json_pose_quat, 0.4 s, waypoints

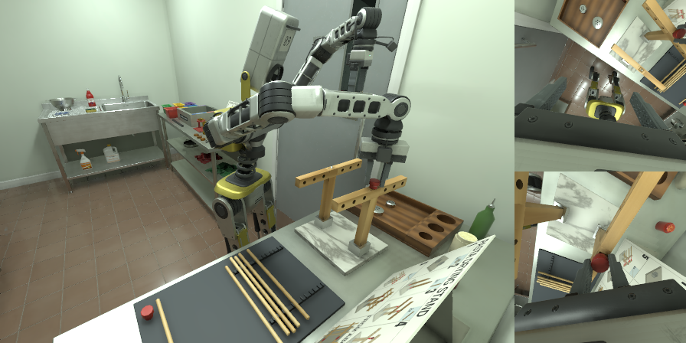R 532 -99 282, 1 0 -100, 96 29 0, 28. L 380 136 501, 0 0 -100, 0 -100 0, 110. Base. Camera 604 -780 602, -52 73 -44, 81 58 0
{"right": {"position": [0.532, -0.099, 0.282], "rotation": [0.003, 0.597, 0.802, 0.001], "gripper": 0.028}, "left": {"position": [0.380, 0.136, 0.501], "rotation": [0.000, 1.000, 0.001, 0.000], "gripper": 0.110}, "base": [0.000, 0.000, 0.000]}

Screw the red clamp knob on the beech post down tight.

{"right": {"rotation": [0.001, 0.639, 0.769, -0.002], "gripper": 0.000}}
